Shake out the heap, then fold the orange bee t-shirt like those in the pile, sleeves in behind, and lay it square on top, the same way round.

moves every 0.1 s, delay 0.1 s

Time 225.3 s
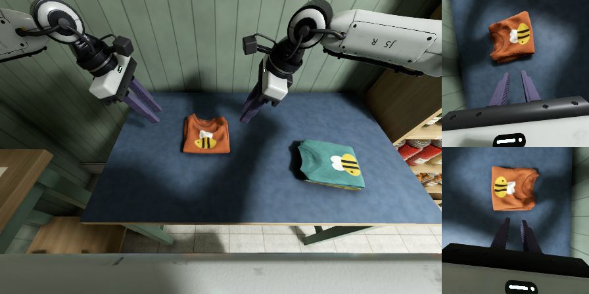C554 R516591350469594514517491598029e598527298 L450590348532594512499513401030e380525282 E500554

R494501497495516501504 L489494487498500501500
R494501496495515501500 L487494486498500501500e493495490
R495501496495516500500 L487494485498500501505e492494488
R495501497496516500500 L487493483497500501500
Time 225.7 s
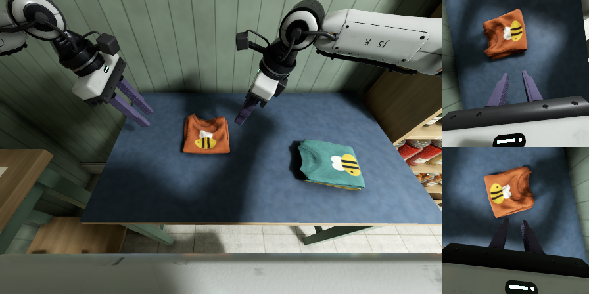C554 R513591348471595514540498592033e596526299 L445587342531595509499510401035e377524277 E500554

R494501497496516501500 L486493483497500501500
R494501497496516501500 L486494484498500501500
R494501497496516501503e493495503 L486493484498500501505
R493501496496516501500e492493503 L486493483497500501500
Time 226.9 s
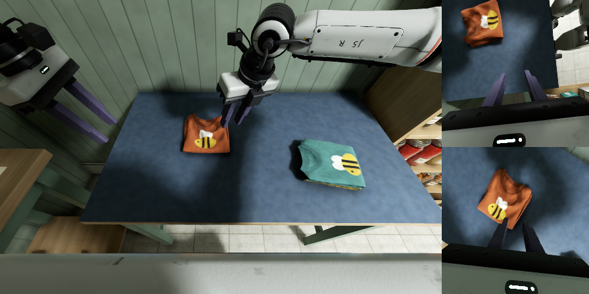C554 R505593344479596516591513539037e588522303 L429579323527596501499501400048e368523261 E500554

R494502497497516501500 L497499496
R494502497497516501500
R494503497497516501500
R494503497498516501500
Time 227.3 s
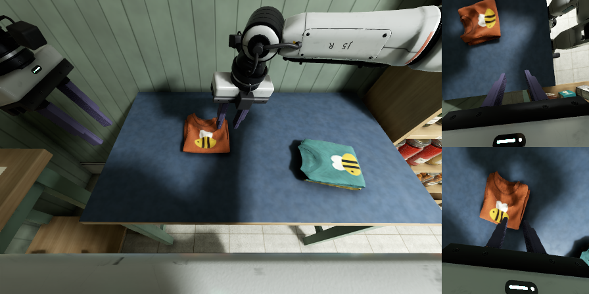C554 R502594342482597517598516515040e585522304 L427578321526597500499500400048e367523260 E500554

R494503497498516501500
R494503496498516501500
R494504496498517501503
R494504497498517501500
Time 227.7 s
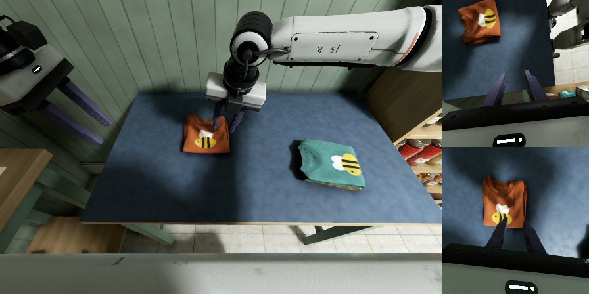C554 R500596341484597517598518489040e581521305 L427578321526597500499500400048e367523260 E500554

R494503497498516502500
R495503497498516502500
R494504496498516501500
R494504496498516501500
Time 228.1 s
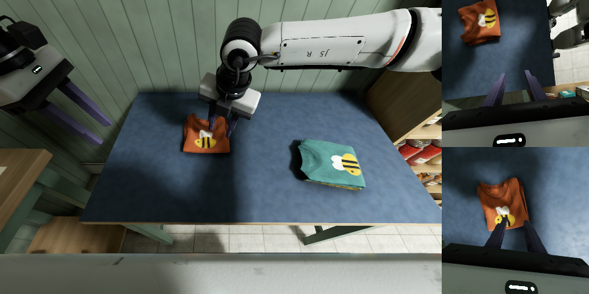C554 R497597339487597518591519464043e578521306 L427578321526597500499500400048e367523260 E500554

R494503497498516502500e490497502
R494504497499517502500
R494504497499517501503
R494504496499516501500
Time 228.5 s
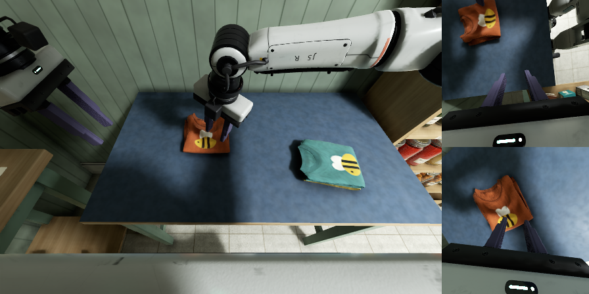C554 R494599338489598519579520442043e574521307 L427579321526597500499500400048e367523260 E500554

R494504496499516502504
R494505497499516502500
R494505497499516501500
R494504497499516501500
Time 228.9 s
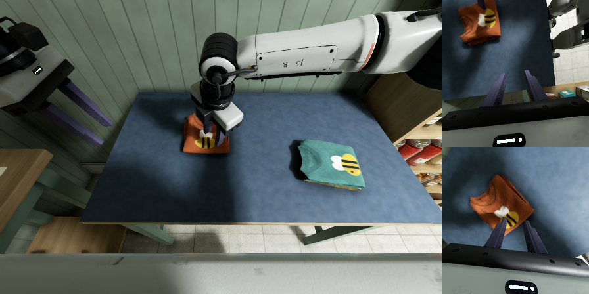C554 R492601336492598519561520424043e570522308 L427579321526597500499500400048e367523260 E500554

R494504497499517502506
R494505496499517502500
R494505496500516502500
R494505497500516501500
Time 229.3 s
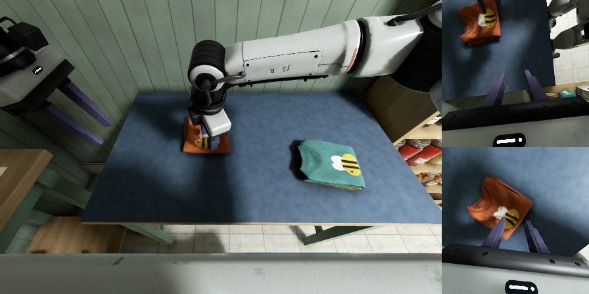C554 R489603335495598520539520410049e565523308 L427579321526597500499500400048e367523260 E500554

R495505497500516501500
R495504497500514502500
R495504497500511502500
R491503495500506501500e497540502 Le500500500
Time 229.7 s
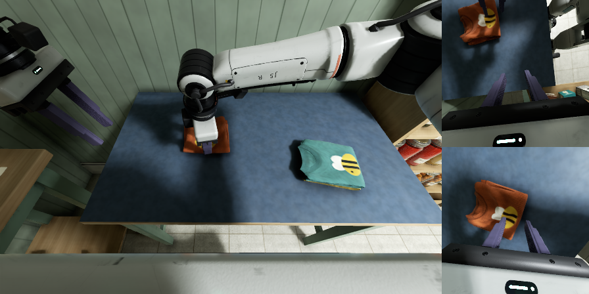C554 R487605333497598521517521404049e562524308 L427579321526597500499500400048e367523260 E500554

R496502498500505500500e502575499
R504502503500505500500e504556496
R505501503
hold
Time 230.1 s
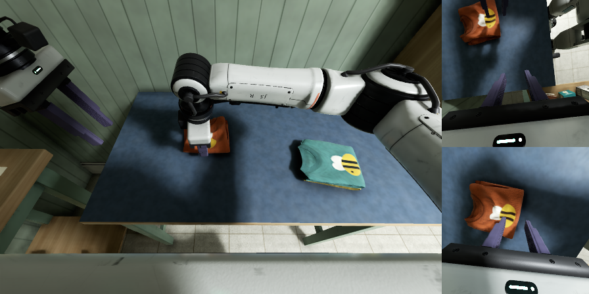C554 R485606332498598521507521402049e561544308 L427579321526597500499500400048e367523260 E500554

hold
R500501501
R500503501499500500500
R500506500498500500500
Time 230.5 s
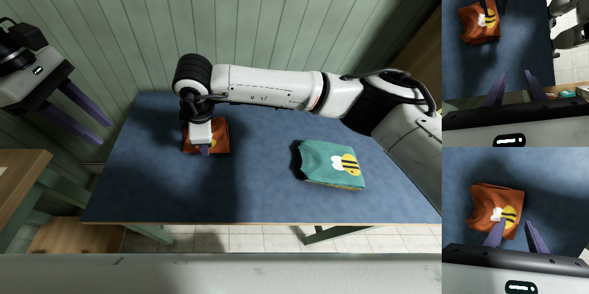C554 R486607333498598521507521403049e561545308 L427579321526597500499500400048e367523260 E500554

R500507500498500500500
R500509501498500500500
R500510501497500500500
R500511501497500499500
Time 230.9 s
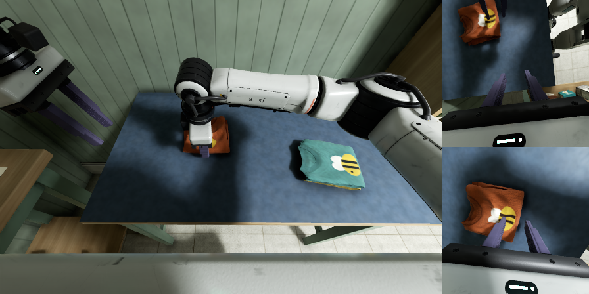C554 R486610333498598517507517402049e561546308 L427579321526597500499500400048e367523260 E500554

R499510501498500499500
R500509501498500500500
R500508501498500500500
R501506501498500500500
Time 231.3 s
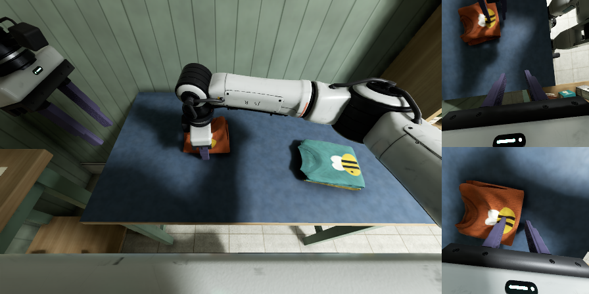C554 R486614334499599514507514401049e560548307 L427579321526597500499500400048e367523260 E500554

R500504500
hold
hold
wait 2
R500501500
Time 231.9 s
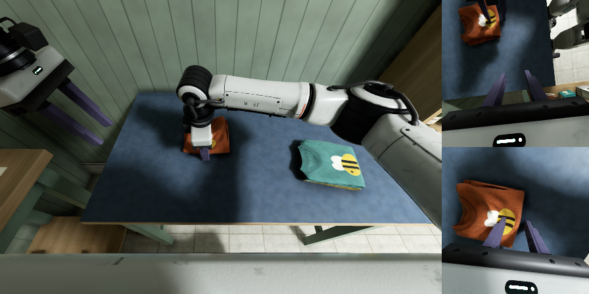C554 R486616334499599512508512401049e559549307 L427579321526597500499500400048e367523260 E500554

hold
R500502500
R500502501
hold
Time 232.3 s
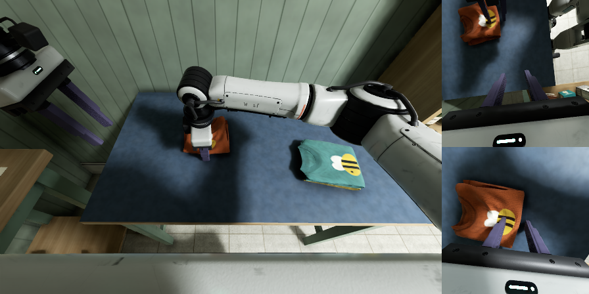C554 R486616334499599512507512401049e559550307 L427579321526597500499500400048e367523260 E500554

R500501500
R500502500
R500502500
hold
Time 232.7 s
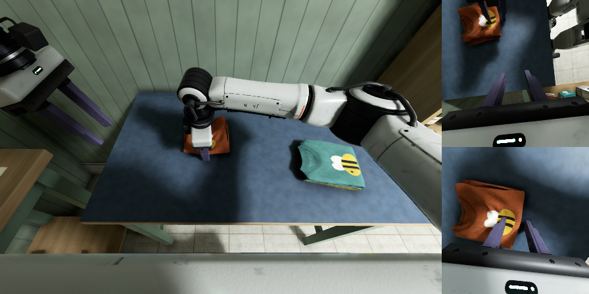C554 R486617334499599512508512401049e559550307 L427579321526597500499500400048e367523260 E500554

R500501500500500500496
R500502501
R500502502500500500491
R500501502
R500501503500500500486
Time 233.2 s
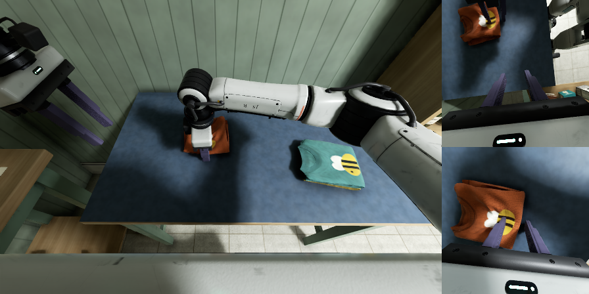C554 R486618334499599512508512401049e559550307 L427579321526597500499500400048e367523260 E500554

hold
R500502502499500500495
hold
R500502502500500500495
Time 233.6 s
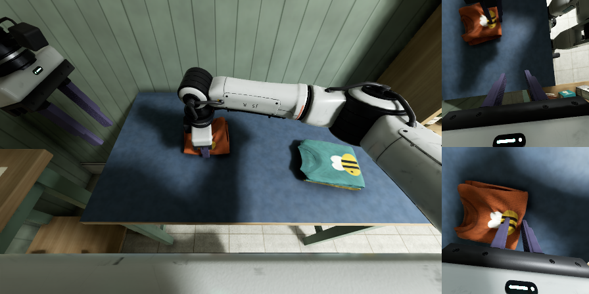C554 R486618335499599512507512401030e559550307 L427579321526597500499500400048e367524260 E500554

R500503502
R500503502500500500493
R500503502
R500503502499500499496
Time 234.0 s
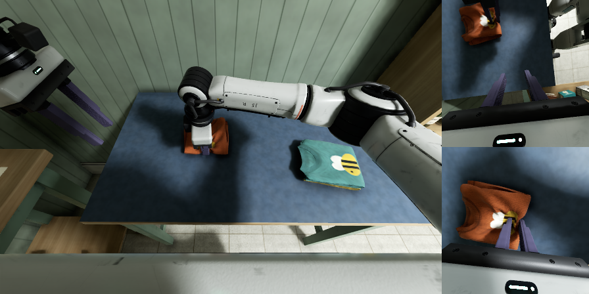C554 R486617337499599513507513401018e559550307 L427579321526597500499500400048e367523260 E500554

hold
R500503501499500500495
R500503502
R500503502499500500496
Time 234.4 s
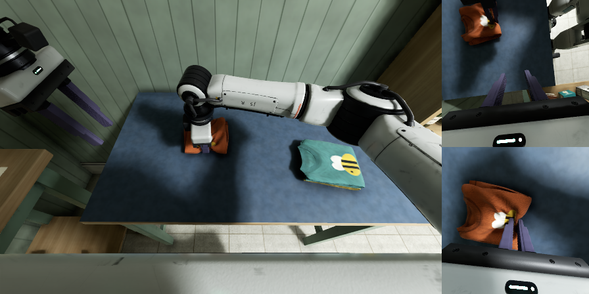C554 R485617337499599513507513401010e558550307 L427579321526597500499500400048e367524260 E500554

R500503502
R500503502
R500503502500500500500
R501503503
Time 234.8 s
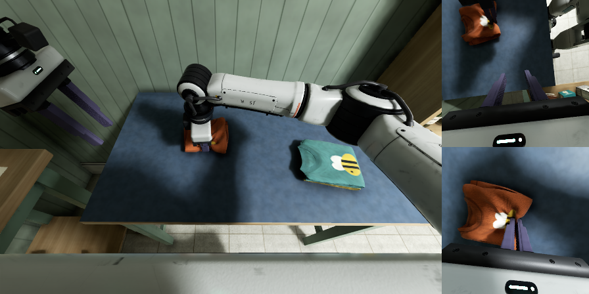C554 R485617338499599512507512401005e557550307 L427579321526597500499500400048e367524260 E500554

R501503502500500500490
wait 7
R501504501
hold
hold
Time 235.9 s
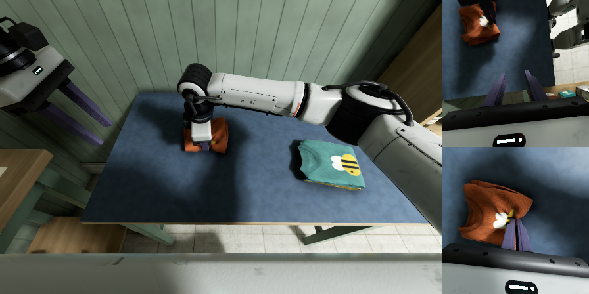C554 R485617339499599513507513401004e557550307 L427579321526597500499500400048e367524260 E500554

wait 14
R500500500
R501500501500500500500
hold
R501498501501500500500
R501494501502500500500
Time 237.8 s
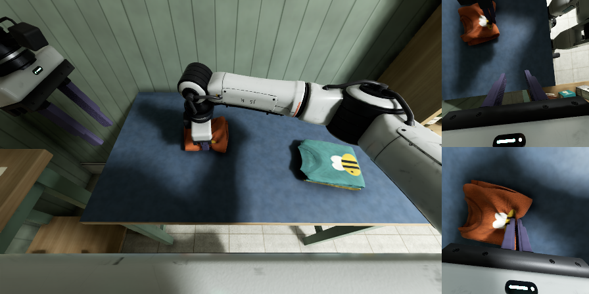C554 R485617339499599513508513401004e558549307 L427579321526597500499500400048e367523260 E500554

R501491502503500500500
R500489502503499500500
R499487503504499500500
R499485503504499500500
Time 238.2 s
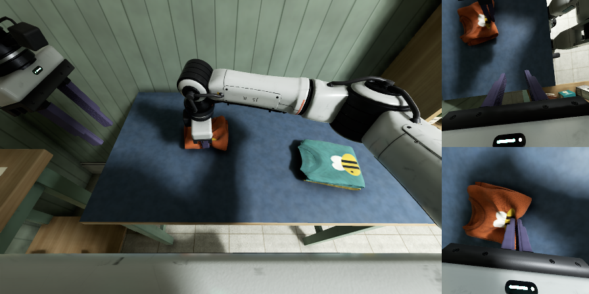C554 R486614339499599516508516402004e559548308 L427579321526597500499500400048e367523260 E500554

R500485502504500500500
R500486502504500501500
R500486503504499501500
R501485503504499500500
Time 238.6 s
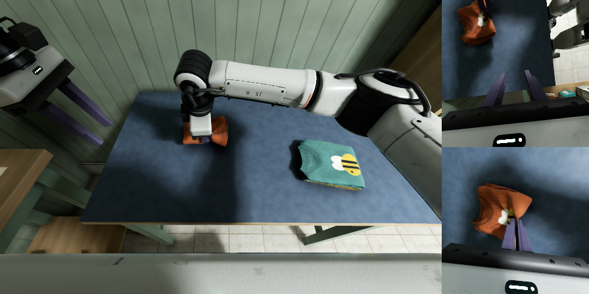C554 R485607341498597523508523403004e560544308 L427579321526597500499500400048e367523260 E500554

R501487502503500500500
R500488502503500500500
R500490502503499500500
R500491501503499500500
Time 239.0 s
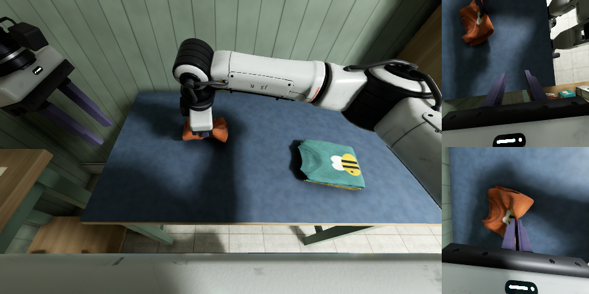C554 R486601342498596527509528404004e561541308 L427579321526597500499500400048e367523260 E500554

R500494501
R500496501
hold
hold
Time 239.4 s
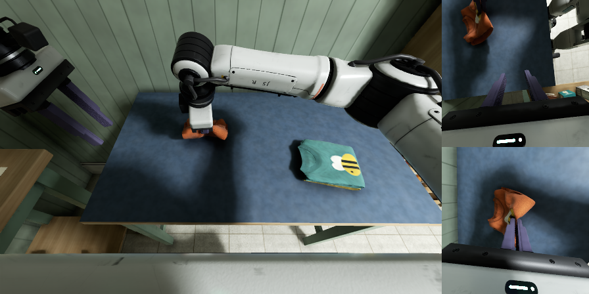C554 R486598342497595530510530405004e561540309 L427579321526597500499500400048e367523260 E500554

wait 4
R500500500501500500500
hold
hold
R500498501
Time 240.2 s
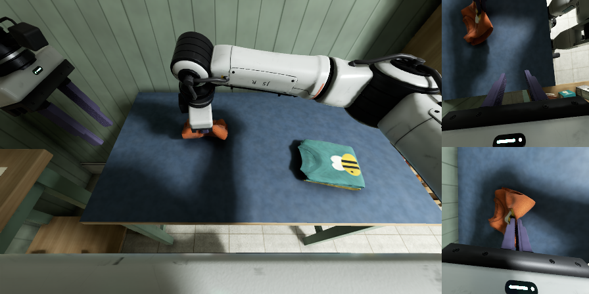C554 R486598342497595531510531405004e561540309 L427579321526597500499500400048e367523260 E500554

R500496501
R500492502501499500500
R500489503502499500500
R500486504502499500500
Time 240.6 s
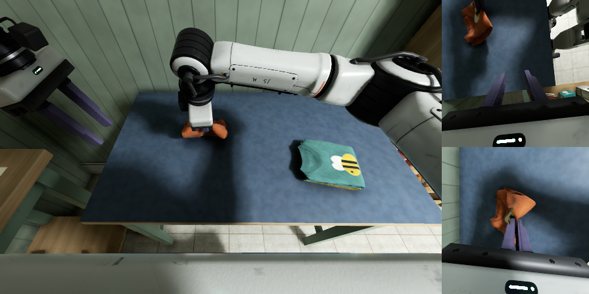C554 R486596343497595531510531406004e561539309 L427579321526597500499500400048e367523260 E500554

R501484504502499501500
R501482505503499501500
R501481505503498500500
R501480505503498500500
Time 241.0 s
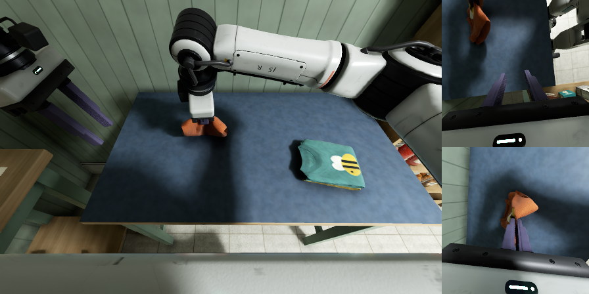C554 R486589344496594534511534407004e562536309 L427579321526597500499500400048e367523260 E500554

R501479505503498500500
R501480505503498500500
R501481505502498501500
R501483504502498501500
